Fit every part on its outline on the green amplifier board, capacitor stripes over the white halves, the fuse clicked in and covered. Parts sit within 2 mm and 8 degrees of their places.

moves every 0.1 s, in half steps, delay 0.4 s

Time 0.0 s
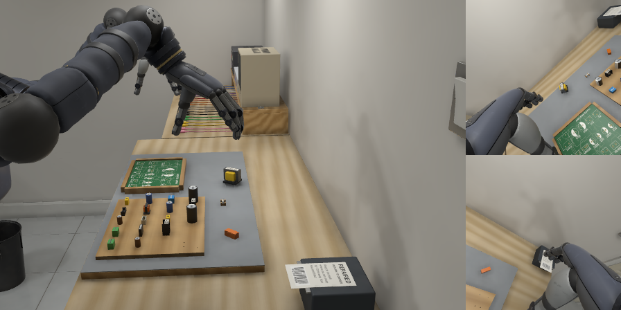C519 R486567480500600500599500489096t515488623i521606624m504606625r487607622l472604602e427545414 L445575604500600500401500511096t515512623i521394624m504394625r487393622l472396602e366580628

hold
Lm500502500
Li498500500m500519499r500511501l500502501
Li496500500m500544485r500542494l502524507
Li495500500m502554462r502563467l506554496
Lm502539457r503549448l507560468
Li498500500m502516471l505536455
Ll501509466
Lm500501494l500499485
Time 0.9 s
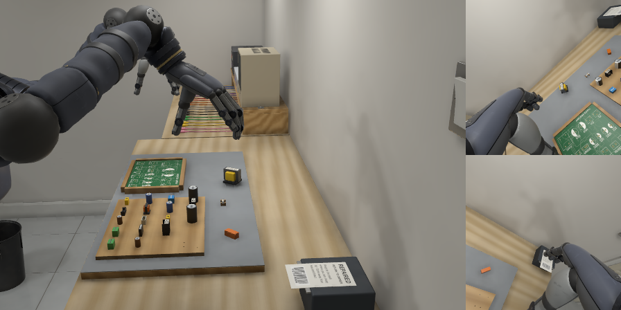C519 R486567480500600500599500489096t515488623i521606624m504606625r487607622l472604602e427545414 L445575604500600500401500511085t515512623i518395624m504430616r487425619l473413608e366580628

Lm500500495r500499495
R500496500 L500496500l500500497
R500490500e500490500 L500490500e500490500
R500478500e500478500 L500478500e500478500
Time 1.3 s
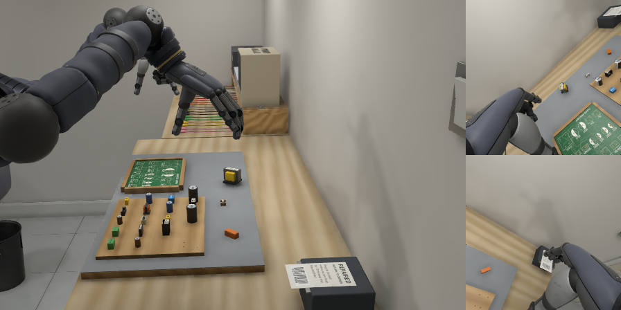C519 R486567480500600500599500489096t515488623i521606624m504606625r487607622l472604602e427545414 L445575604500600500401500511072t515512623i515395624m506457579r490461571l479462563e366580628

R498468499e501468498 L498468499e498468499
R498460499e501460498 L498460499e498460499
R499452498e500452500 L498452499e500452500
R501446498e499448502 L501444498e504448501
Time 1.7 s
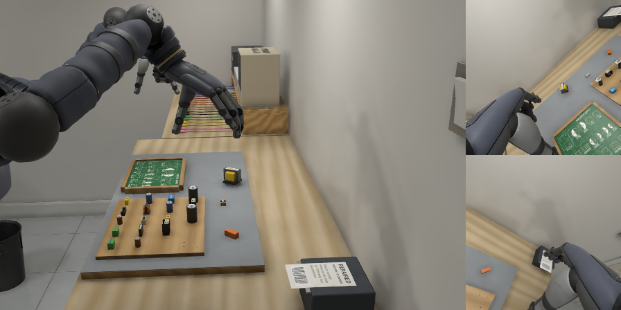C519 R486565480500600500599500489096t515488623i521606624m504606625r487607622l472604602e427543414 L445573604500600500401500511072t515512623i515394624m506457574r490460566l478461559e366577628

R500444500e499448504 L501444498e506448502
R500454500e499456502 L500454500e502456501
R500460500e500462500 L499460502e500460500
R500462500e500462500 L500462500e498462499
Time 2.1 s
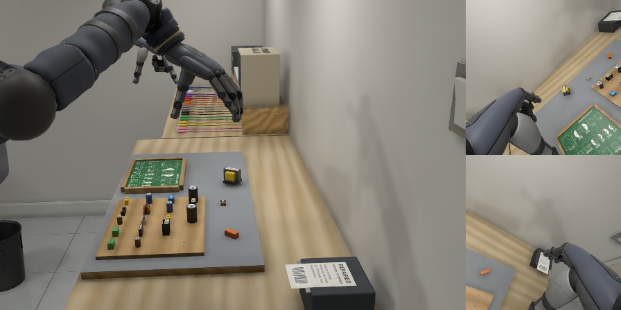C519 R486556480500600500599500489096t515488623i521606624m504606625r487607622l472604602e427533414 L444563604500600500401500511072t515512623i515394624m506457574r490460566l478461559e366567628

R500462500e500462500 L501462498e498462499
R498460499e500460500 L498460499e500462500
R498460499e500460500 L498460499e500462500
R500462500e501462498 L500462500e500462500
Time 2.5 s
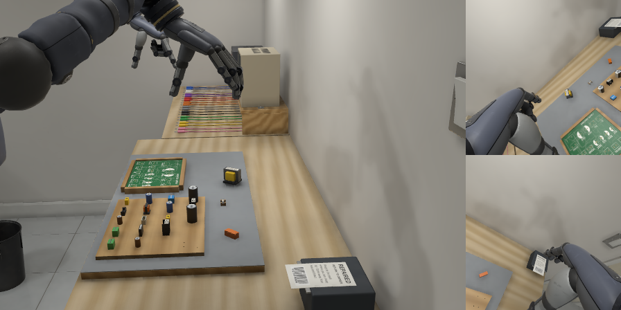C519 R486545480500600500599500489096t515488623i521606624m504606625r487607622l472604602e427523414 L445553604500600500401500511072t515512623i515394624m506457574r490460566l478461559e366558628

R500458500e500458500 L500458500e500458500
R500458500e500458500 L500458500e500458500
R501460498e500460500 L500460500e500458500
R498462499e500460500 L500460500e500460500
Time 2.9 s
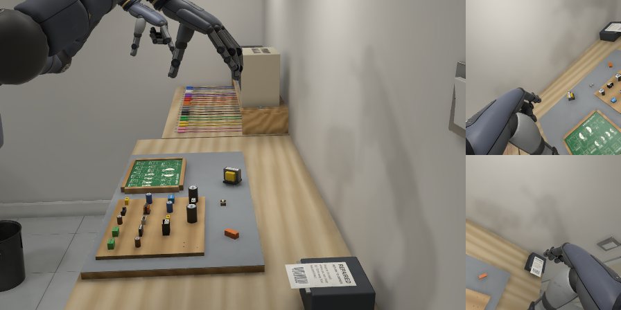C519 R486537480500600500599500489096t515488623i521606624m504606625r487607622l472604602e427515414 L444545604500600500401500511072t515512623i515394624m506457574r490460566l478461559e366550628

R498460499e500460500 L501460498e500460500
R500460500e500460500 L501460498e500460500
R501460498e500460500 L498460499e500460500
R500460500e500462500 L498460499e500462500
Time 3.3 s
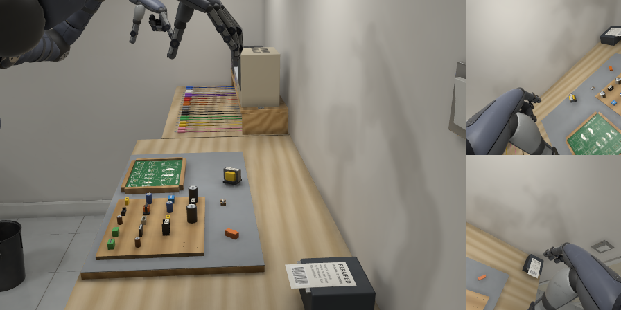C519 R486528480500600500599500489096t515488623i521606624m504606625r487607622l472604602e427506414 L445536604500600500401500511072t515512623i515394624m506457574r490460566l478461559e366541628

R500462500e500462500 L500462500e500462500
R500466500e501464498 L500466500e498464499
R501472498e501466496 L500472500e494468498
R498482499e501478496 L500482500e496478499
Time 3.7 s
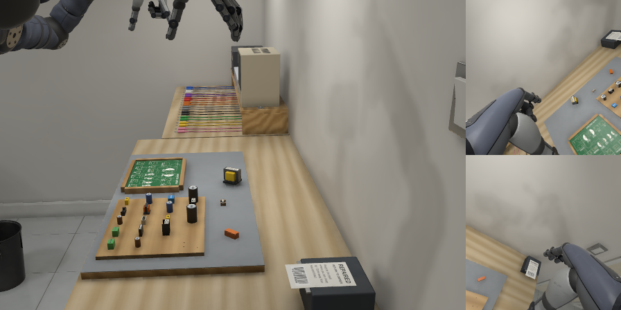C519 R486519480500600500599500489096t515488623i521606624m504606625r487607622l472604602e427497414 L445527604500600500401500511072t515512623i515394624m506457574r490460566l478461559e366532628

R498492499 L500492500
hold
R502498501 L500498500
hold
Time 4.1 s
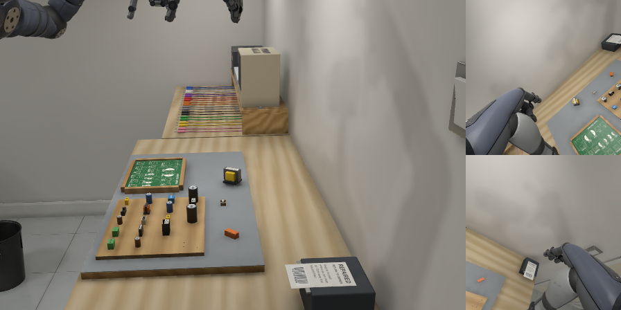C519 R486513480500600500599500489096t515488623i521606624m504606625r487607622l472604602e427491413 L445520604500600500401500511072t515512623i515394624m506457574r490460566l478461559e366525628

hold
B500500499
B500500489
B500500472
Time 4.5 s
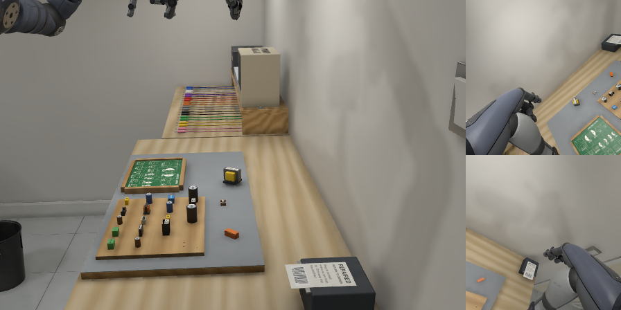C519 R486512480500600500599500489096t515488623i521606624m504606625r487607622l472604602e427491414 L445520604500600500401500511072t515512623i515394624m506457574r490460566l478461559e366525628

R502500494 L503498497 B500500455
R501500490 B500500448
L503498490 B500500453
L499498496 B500500467
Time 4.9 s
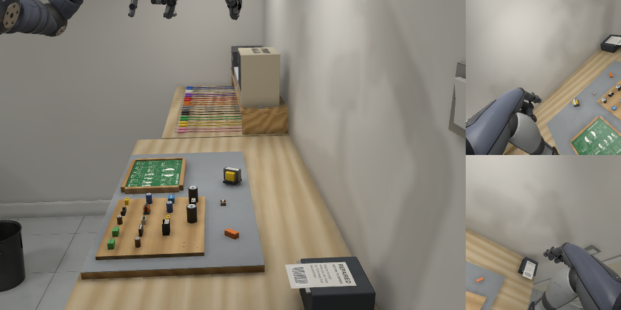C519 R484512473500600500599500484096t515488623i521606624m504606625r487607622l472604602e424491411 L450520599500600500401500516072t515512623i515394624m506457574r490460566l478461559e371525627

R498498506
R498498512 L495500511
hold
hold
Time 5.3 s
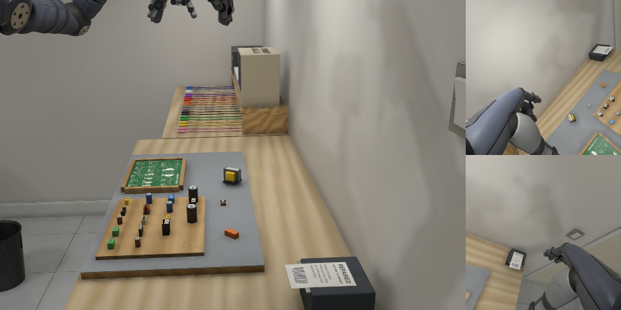C519 R481512453500600500596500472096t515488623i521606624m504606625r487607622l472604602e412491399 L463520583500600501404500528072t515512623i515394624m506457574r490460566l478461559e389525621

hold
hold
hold
L499500502
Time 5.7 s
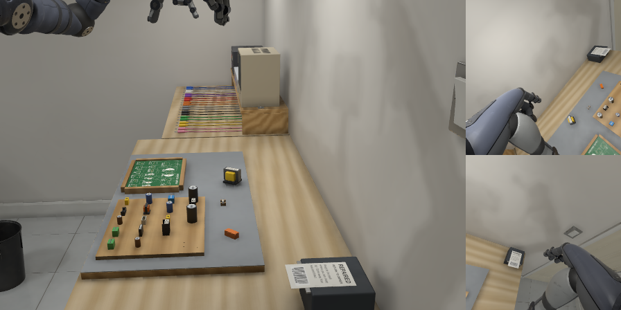C519 R481512456500600500596500473096t515488623i521606624m504606625r487607622l472604602e412491400 L462520585500600500404500528072t515512623i515394624m506457574r490460566l478461559e389525621

hold
hold
L497504495500504500500t500495501i500504501
L491512487500508500500t500488502i500511502
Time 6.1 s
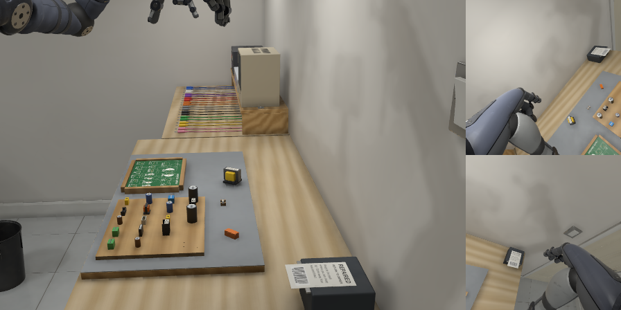C519 R481512455500600500596500472096t515488623i521606624m504606625r487607622l472604602e412491400 L462520584500600500404500528072t515512623i515394624m506457574r490460566l478461559e389525621

L483534474500516500500t500487501i500513501
L475554465500524500500t500488500i500513500
L471572460500530500500t500490500i500511500
L469582457500534500500t500489500i500512500
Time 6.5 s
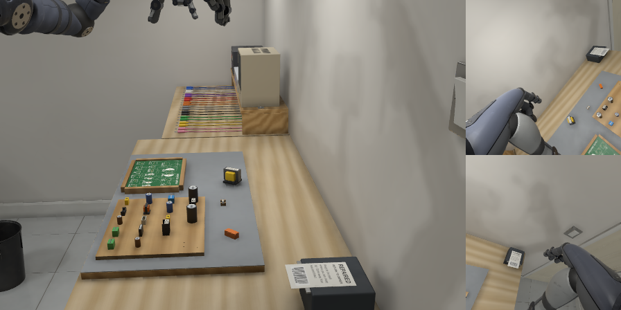C519 R481512455500600500596500472096t515488623i521606624m504606625r487607622l472604602e412491400 L461521584500600500405500530063t515506624i515400625m506457574r490460566l478461559e388526621

L468584455500534500500t500488500i500512500
L468584453500532500500t500490500i500510500e460546488
L468586455498532499500t500492500i500505500e458540487
L467586457498534499500t500497499i500506499
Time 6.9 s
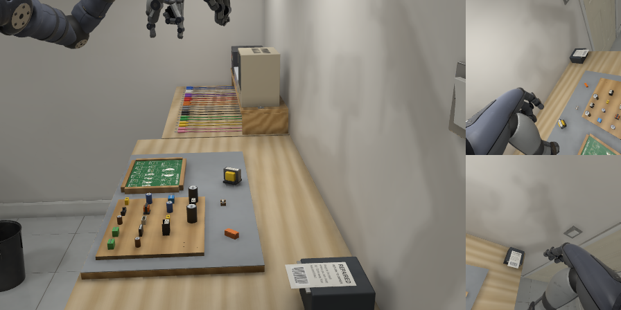C519 R481512455500600500596500472096t515488623i521606624m504606625r487607622l472604602e412491400 L456536575500600500413500550040t515491625i515417626m506457574r490460566l478461559e382537619

L469584457500534500500t501481495i502522494m500500498r500500498l501499498
L470584455500532500500t500496499i500504499m500499500r499500500l501500500
L470586455500532500500t500504501i499493502m500500501r500500501
L468586455500532500500r500500501l500500501
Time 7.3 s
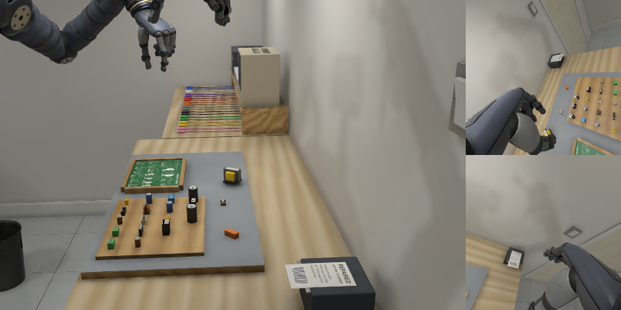C519 R481512455500600500596500472096t515488623i521606624m504606625r487607622l472604602e412491400 L448557564500600500431500572022t515480624i516429625m506457574r490460566l478461559e374546617

L468584455500532500500
L468584455498532499500i500498500
L470584455498534499500
L470586455500534500500
